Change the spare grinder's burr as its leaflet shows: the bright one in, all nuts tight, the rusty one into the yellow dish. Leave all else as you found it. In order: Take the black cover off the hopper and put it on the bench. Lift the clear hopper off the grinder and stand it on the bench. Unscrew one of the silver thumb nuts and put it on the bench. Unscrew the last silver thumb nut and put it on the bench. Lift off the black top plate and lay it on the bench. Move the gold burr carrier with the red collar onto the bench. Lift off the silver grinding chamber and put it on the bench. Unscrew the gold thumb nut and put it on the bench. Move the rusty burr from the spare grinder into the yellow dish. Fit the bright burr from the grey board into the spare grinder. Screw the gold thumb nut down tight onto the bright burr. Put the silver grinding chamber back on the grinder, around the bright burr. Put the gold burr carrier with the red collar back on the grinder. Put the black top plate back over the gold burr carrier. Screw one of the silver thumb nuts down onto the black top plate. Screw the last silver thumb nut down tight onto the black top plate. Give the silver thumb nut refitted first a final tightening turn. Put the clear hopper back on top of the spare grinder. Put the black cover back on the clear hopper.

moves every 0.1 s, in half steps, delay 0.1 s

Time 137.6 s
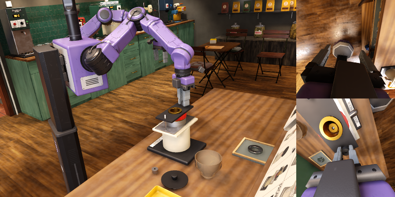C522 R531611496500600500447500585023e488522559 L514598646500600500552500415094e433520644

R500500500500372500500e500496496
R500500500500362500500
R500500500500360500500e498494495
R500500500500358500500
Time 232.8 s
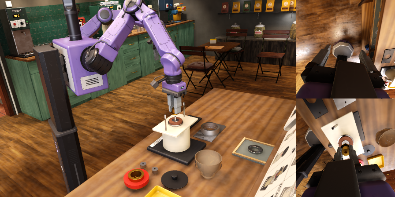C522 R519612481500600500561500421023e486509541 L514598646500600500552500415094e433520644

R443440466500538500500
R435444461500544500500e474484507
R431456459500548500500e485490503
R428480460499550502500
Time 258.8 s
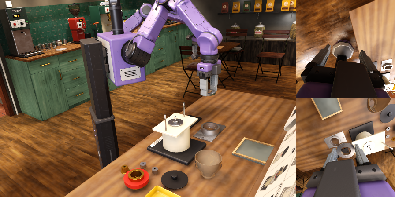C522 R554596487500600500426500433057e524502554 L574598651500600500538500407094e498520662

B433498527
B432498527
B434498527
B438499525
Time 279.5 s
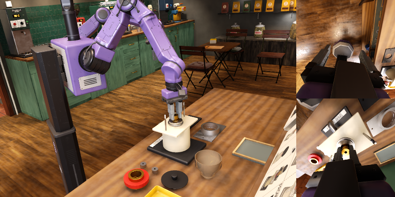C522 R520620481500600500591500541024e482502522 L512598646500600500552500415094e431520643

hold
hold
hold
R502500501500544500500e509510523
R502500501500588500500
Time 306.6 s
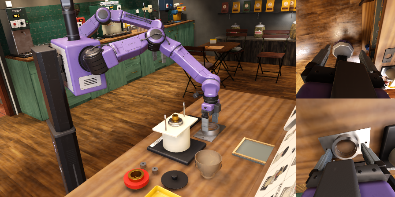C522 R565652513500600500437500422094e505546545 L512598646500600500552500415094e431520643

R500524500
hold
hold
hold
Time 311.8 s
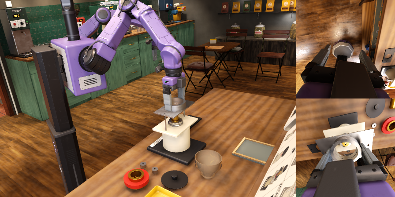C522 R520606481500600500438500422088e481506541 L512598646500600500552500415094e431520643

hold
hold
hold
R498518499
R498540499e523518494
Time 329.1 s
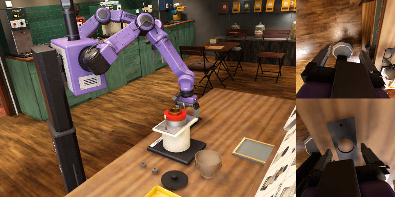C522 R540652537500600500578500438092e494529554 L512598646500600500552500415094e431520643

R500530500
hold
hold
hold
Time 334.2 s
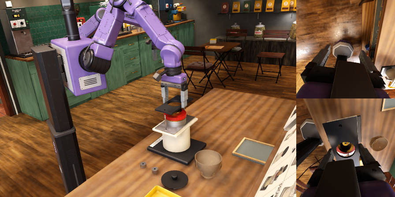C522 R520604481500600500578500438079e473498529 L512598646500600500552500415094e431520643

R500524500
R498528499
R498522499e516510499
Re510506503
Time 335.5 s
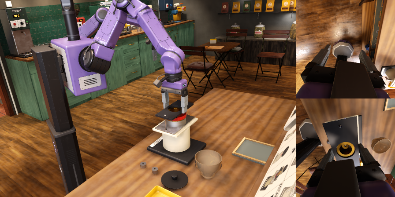C522 R520611481500600500578500438079e477500527 L512598646500600500552500415094e431520643

hold
hold
hold
hold
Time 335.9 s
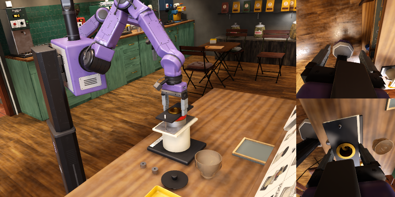C522 R520613481500600500578500438079e479500526 L512598646500600500552500415094e431520643

R500500500500500500515
hold
hold
hold
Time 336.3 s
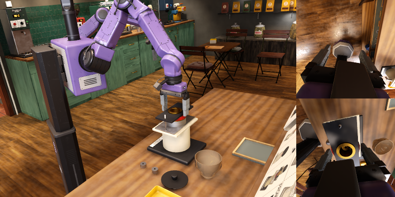C522 R520613481500600500578500438094e479500526 L512598646500600500552500415094e431520643

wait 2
R500484500
R498466499500502500494
R494450490500512500500
R485444481500524500491
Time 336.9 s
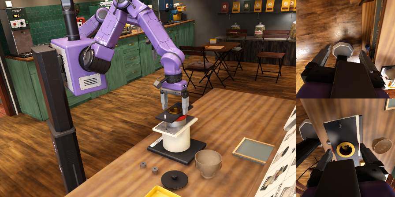C522 R520610481500600500578500437088e478500527 L512598646500600500552500415094e431520643

R479456471500536500500
R475472462500544500492
R472488458499550502500e508506502
R471494456499552502492e513508500
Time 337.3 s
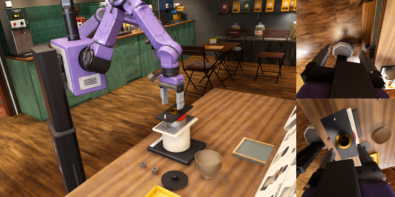C522 R517603477501600500564500423072e474498528 L512598646500600500552500415094e431520643

R470494457499552502500e514508498
R470494457500552500492e513506493
R469494456500552500500e512506490
R470496455500552500492e513508489
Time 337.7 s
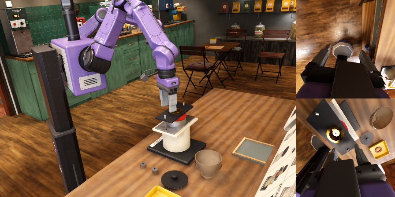C522 R512603470500600500539500408056e476499528 L512598646500600500552500415094e431520643

R471496456500552500500e514508487
R471498456500552500492e515508485
R470500457500552500500e516508483
R470502457500552500497e518510482
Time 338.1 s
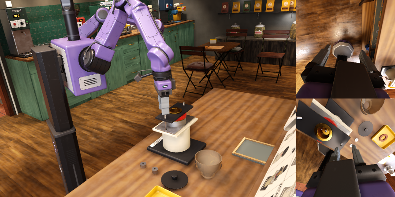C522 R508602462500600500511500401040e478500526 L512598646500600500552500415094e431520643

R469508456500554500500
R470522455500552500500
R471548456499552502500
R471576456499552502500
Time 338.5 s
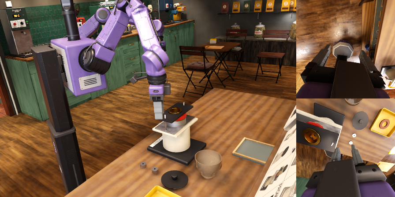C522 R503604455500600501482501402037e481502522 L512598646500600500552500415094e431520643

R470604457499552502500
R472622458500550500500e548552417
R474636464498544499500e546562409
R478640468498538499500e540568406
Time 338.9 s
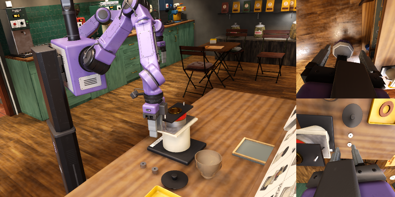C522 R499620449500600501455501411037e488508511 L512598646500600500552500415094e431520643

R483638477498528499500e532568408
R487626482498522499500
R490600488498516499500
R493574492498512499500
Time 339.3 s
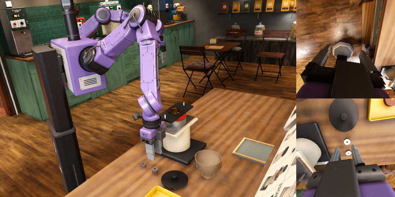C522 R496642444500600501441500419037e494519496 L512598646500600500552500415094e431520643

R496542495
hold
hold
hold
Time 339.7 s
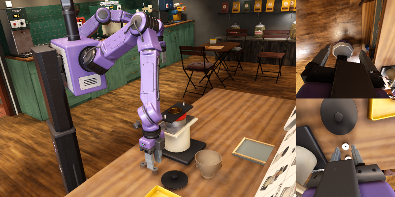C522 R495649444500600500437500422037e495524490 L512598646500600500552500415094e431520643

hold
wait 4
R500510500
R500522500
R500534500
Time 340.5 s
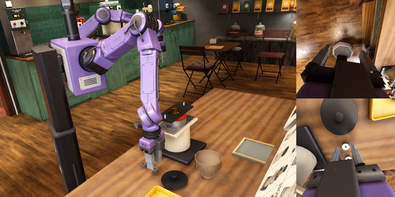C522 R495650444500600500438500422037e495524490 L512598646500600500552500415094e431520643

R500536500
R499534502
R499528502
R499518502
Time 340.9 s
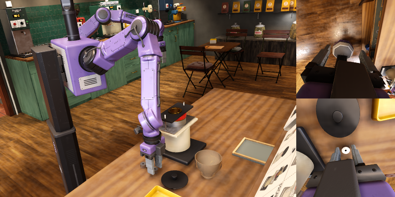C522 R495656444500600500438500422037e495528486 L512598646500600500552500415094e431520643

hold
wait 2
R500500500
hold
R500500500500500500463
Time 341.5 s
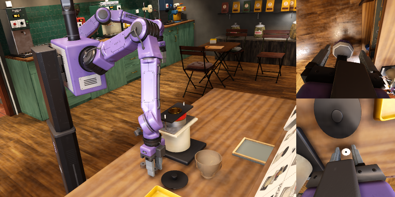C522 R495657444500600500438500422037e495529485 L512598646500600500552500415094e431520643

hold
hold
hold
R500492500
R500478500
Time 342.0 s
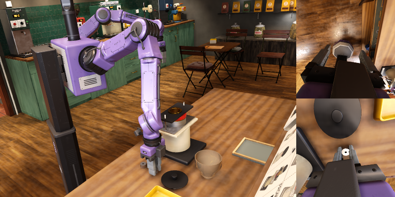C522 R495657444500600500438500422023e495529485 L512598646500600500552500415094e431520643

R500466500
R500462500
R500470500
R500482500
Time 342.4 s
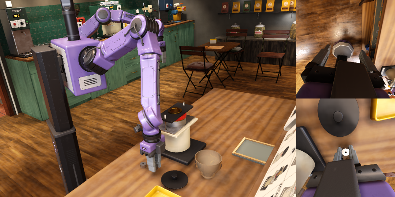C522 R495653444500600500438500422023e495526487 L512598646500600500552500415094e431520643

hold
hold
hold
hold
R500476504500496500500
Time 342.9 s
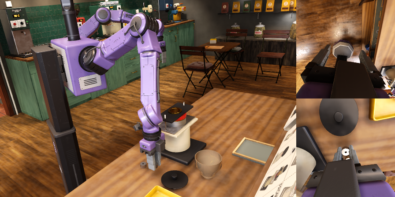C522 R495651444500600500438500422023e495525488 L512598646500600500552500415094e431520643

R503450508500492500500
R507414513500486500500e494452563
R509390518500482500500
R513372523500476500500
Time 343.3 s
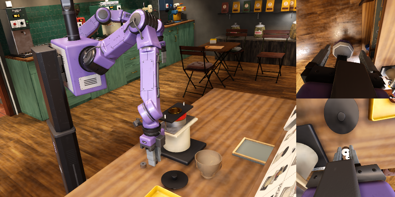C522 R496645444500600500440500420023e494521493 L512598646500600500552500415094e431520643

R515366528502472501500
R518368534502464501500
R521374538502458501500e460444594
R524382544502454501500
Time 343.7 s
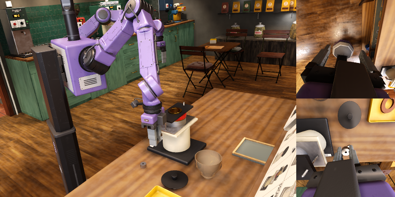C522 R498624449501600500453500412023e490510507 L512598646500600500552500415094e431520643

R526394545501452503500
R527420548499450502500
R526448545500450500500
R526474545500450500500
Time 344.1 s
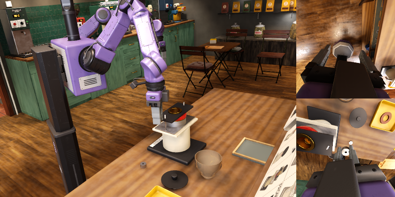C522 R502607456500600500477500403023e483503521 L512598646500600500552500415094e431520643

R526490545502450501500e482490526
R525496543502454501500e488494523
R523498539500458500500
R517498532500468500500
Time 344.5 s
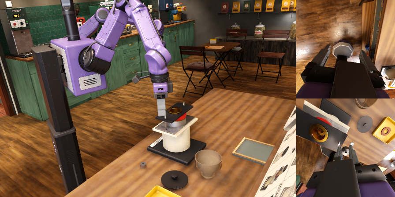C522 R506604463500600500505500400023e479501526 L512598646500600500552500415094e431520643

R513500523501476498500
R507500513
hold
R502500501500498500500
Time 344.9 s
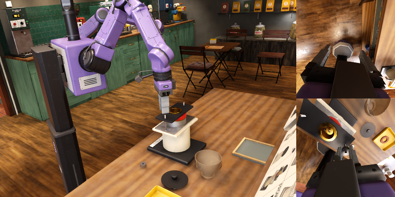C522 R509604467500600500520500402023e477500527 L512598646500600500552500415094e431520643

hold
hold
R499498502
hold
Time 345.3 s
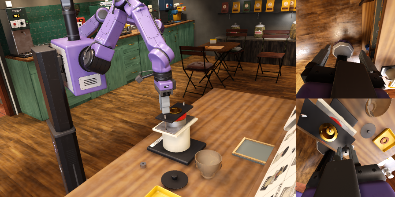C522 R509604467500600500521500402023e477500527 L512598646500600500552500415094e431520643

hold
hold
R498506499
R498514499500498500500
R498522499
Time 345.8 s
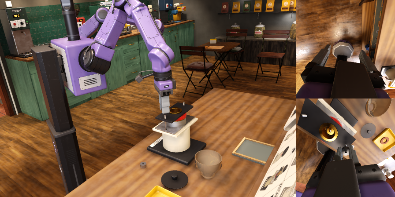C522 R509604467500600500521500402023e477500528 L512598646500600500552500415094e431520643

R500524500
R500526500
R500524500
hold
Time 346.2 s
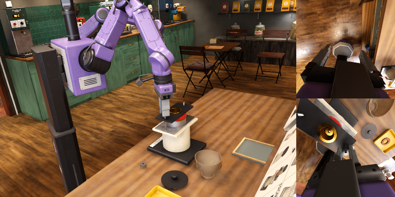C522 R509608467500600500522500402023e479501526 L512598646500600500552500415094e431520643

hold
hold
R498500499
hold
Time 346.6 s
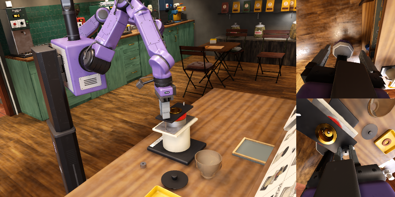C522 R509610467500600500522500402023e480501525 L512598646500600500552500415094e431520643

hold
R498500499500546500500
R498500499500590500500e524520528
R498500499500626500500
R498500499500638500500
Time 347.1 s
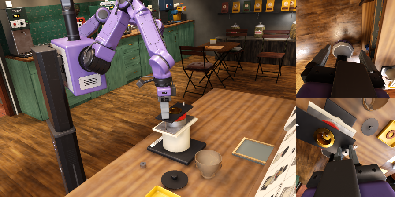C522 R509610467500600500495500400023e481502526 L512598646500600500552500415094e431520643

R498500499500642500500e530532534
R498500499500644500500
R498500499500646500500
R498500499500646500500e523528525
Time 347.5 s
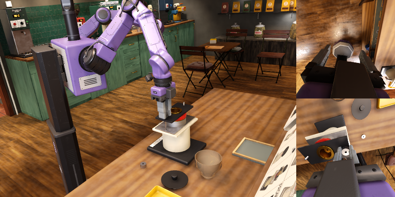C522 R509610467500600500426500433023e485507532 L512598646500600500552500415094e431520643

R498500499500646500500
R498500499500644500500e520528522
R498500499500644500500
R498500499500644500500e516524517
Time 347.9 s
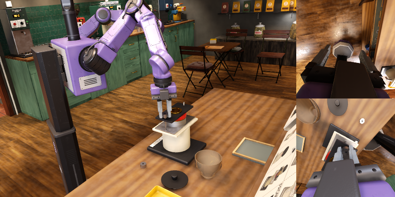C522 R509610467500600500400500507023e489510536 L512598646500600500552500415094e431520643

R498500499500646500500
R498500499500646500500e515522515
R498500499500646500500
R498500499500644500500e512520511
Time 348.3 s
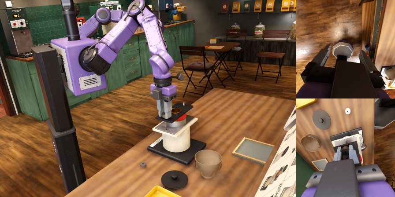C522 R509610467500600500435500576023e491514538 L512598646500600500552500415094e431520643

R498500499500644500500
R498500499500644500500e511518510
R498500499500644500500
R498500499500638500500e508514506
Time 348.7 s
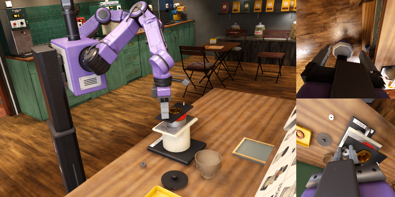C522 R509610467500600500510500600023e492516540 L512598646500600500552500415094e431520643

R498500499500600500500
R498500499500550500514
R498500499500478500500e501500498
R498500499500418500500
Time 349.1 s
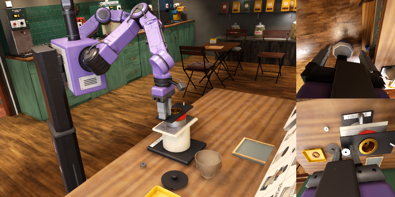C522 R509610467500600500557500582037e493518541 L512598646500600500552500415094e431520643

R500500500500378500500e495492493
R502500501500360500500
R502500501500356500500e493488492
R500500500500354500500e492486489
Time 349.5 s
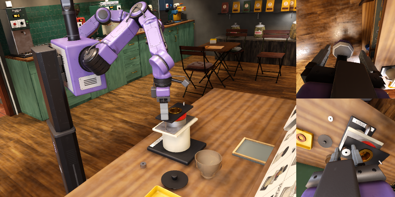C522 R509610467500600500497500600037e492517540 L512598646500600500552500415094e431520643

R500500500500354500500e492486489
R497500501500354500500e490484488
R499500502500354500500
R500500500500354500500e488482485
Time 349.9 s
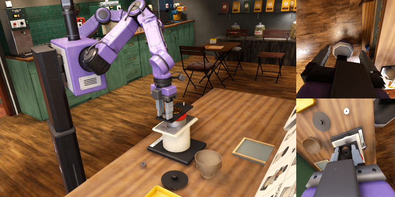C522 R509610467500600500425500567037e491514539 L512598646500600500552500415094e431520643

R500500500502352501500
R500500500502352501500e487482482
R500498500500354500500
R500498500500354500500e484478483
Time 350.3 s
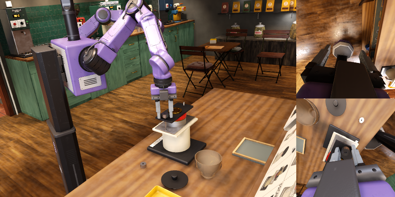C522 R509610467500600500400500491037e489511536 L512598646500600500552500415094e431520643

R500498500500354500500
R500500500500354500500e481476476
R500500500500354500500
R500500500500354500500e476474472
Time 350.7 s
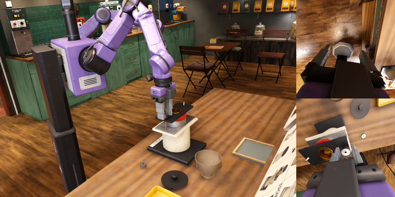C522 R509610467500600500438500422037e486507532 L512598646500600500552500415094e431520643

R500500500500354500500
R497500501500352500500e473474465
R499500502500352500500
R499500502500354500500
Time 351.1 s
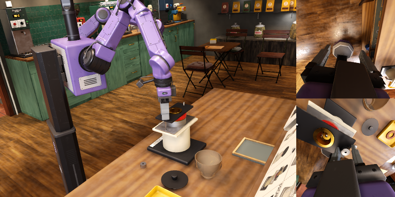C522 R509610467500600500514500401037e482503527 L512598646500600500552500415094e431520643

R500498500500354500500e464474456
R500500500500354500500e466478457
R500500500501354498500e476484469
R500500500501354498500e485490481
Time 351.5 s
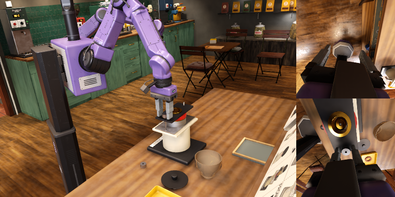C522 R509610467500600500582501443037e476499520 L512598646500600500552500415094e431520643

R500498500500354500500
R500500500498360499500e475488471
R500500500498398499500
hold
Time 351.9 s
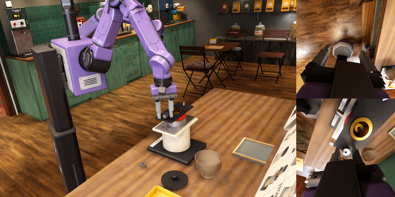C522 R509610467500600500598500518037e473497515 L512598646500600500552500415094e431520643

R500500500500478500500
R500500500500494500463
hold
hold
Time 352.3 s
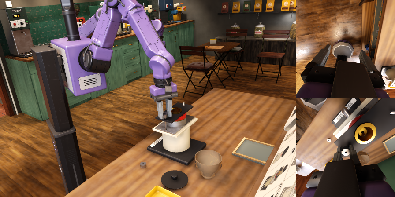C522 R509610467500600500594500534024e471496514 L512598646500600500552500415094e431520643

hold
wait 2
R498498499500544500500
R498498499500588500500
R498500499500622500500e538518549
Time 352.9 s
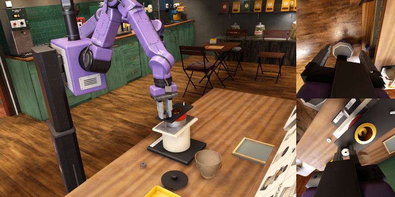C522 R509610467500600500595500530024e471496514 L512598646500600500552500415094e431520643

R498500499500636500500
R498500499500640500500
R498500499500642500500e539528550
R498498499500642500500
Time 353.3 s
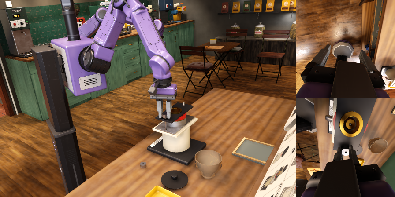C522 R509610467500600500592500462023e477499521 L512598646500600500552500415094e431520643

R498498499500642500500
R498498499500642500500e533530540
R498498499500642500500
R498498499500642500500
